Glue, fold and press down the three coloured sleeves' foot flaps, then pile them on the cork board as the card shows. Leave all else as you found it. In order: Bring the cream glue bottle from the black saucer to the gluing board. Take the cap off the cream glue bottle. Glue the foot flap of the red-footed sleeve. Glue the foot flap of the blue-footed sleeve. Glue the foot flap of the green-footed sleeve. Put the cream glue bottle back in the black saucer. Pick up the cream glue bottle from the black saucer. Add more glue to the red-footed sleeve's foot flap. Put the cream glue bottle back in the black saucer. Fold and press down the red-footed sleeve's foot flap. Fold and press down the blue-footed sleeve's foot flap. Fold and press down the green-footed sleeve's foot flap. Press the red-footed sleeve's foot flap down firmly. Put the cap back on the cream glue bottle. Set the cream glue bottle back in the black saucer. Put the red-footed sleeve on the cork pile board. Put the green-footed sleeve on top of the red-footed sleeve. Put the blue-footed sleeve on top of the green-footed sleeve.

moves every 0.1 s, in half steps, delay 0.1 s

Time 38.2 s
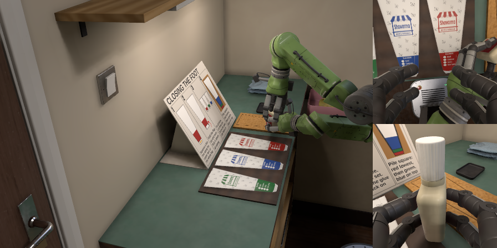C528 R574682582450534580585500553022t518482646i518520646m482520646r482482646e676674557 L571655561494600507561499579045t518530647i518470647m482470647r482530647e621621500

R495504413500468500500 L529488555494554499500
R495502438500478500500 L522490539498538499500
R498502467499488502500 L511496517500520500500
R500500487
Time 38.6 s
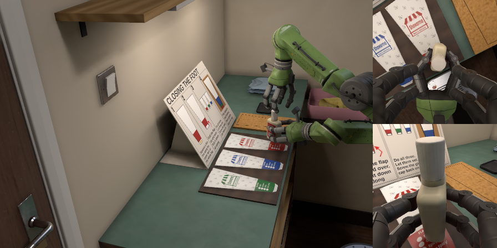C528 R573683571440534572577500564022t518482646i518520646m482520646r482482646e679674558 L574653568496600505579500562045t518530647i518470647m482470647r482530647e621616506

hold
hold
L503498499500500500500
hold
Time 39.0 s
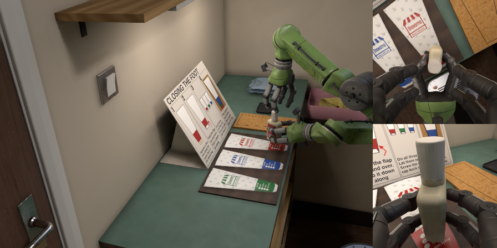C528 R573683570439534572576501564022t518482646i518520646m482520646r482482646e679674558 L574653568496600505579500562045t518530647i518470647m482470647r482530647e621616506

hold
R499498497
hold
R501498498
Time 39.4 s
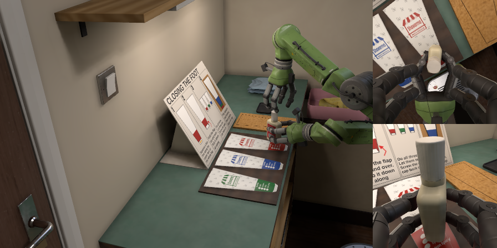C528 R572683570439534572576501564022t518482646i518520646m482520646r482482646e679674558 L574653568496600505579500562045t518530647i518470647m482470647r482530647e621616506

hold
hold
L502524496496500495500
L500548496489500492500
L500550496
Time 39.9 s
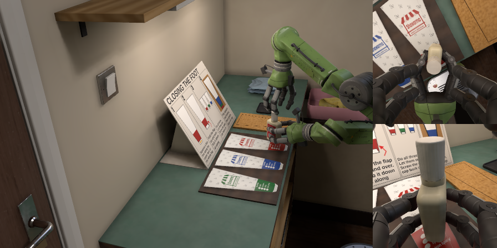C528 R572683570439534572576501564022t518482646i518520646m482520646r482482646e679674558 L575659567499600501579500562045t518530647i518470647m482470647r482530647e619617508

L501538498t500497500i500503500m500503500r500497500
L504522497t500494500i500505500m500505500r500495500
Li500505500m500505500r500495500
L503498499500500500500t500494500i500505500m500505500r500495500
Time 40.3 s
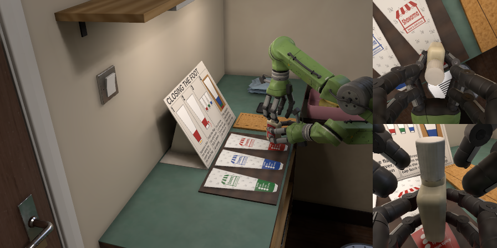C528 R572683570439534572576501564022t518482646i518520646m482520646r482482646e679674558 L575664567500600500579500562036t518525647i518474647m482474647r482526647e620621507

Lt500494500i500505500m500505500r500495500
Lt500494500i500505500m500505500r500495500
Lt500494500i500505500m500505500r500495500
Lt500494500i500505500m500505500r500495500
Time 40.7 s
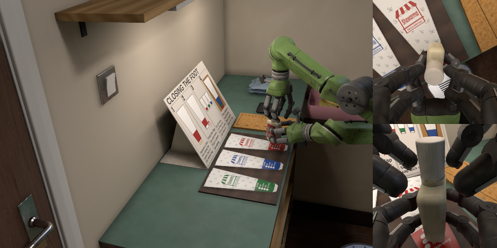C528 R572683570439534572576501564022t518482646i518520646m482520646r482482646e679674558 L575664567500600500579500562023t518518647i518479647m482479647r482521647e619620508

Lt500494500i500505500m500505500r500495500
Lt500500499i500501500m500505500r500495500
Lm500505500r500495500
Lm500505500r500495500
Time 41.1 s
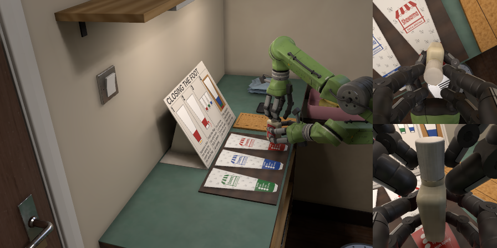C528 R572683570439534572576500564022t518482646i518520646m482520646r482482646e679674558 L575664567500600500579500562022t518518647i518480647m482485647r482515647e619620508

Lm500505500r500495500
Lm500505500r500495500
Lm500505500r500495500
Lm500506500r500494500
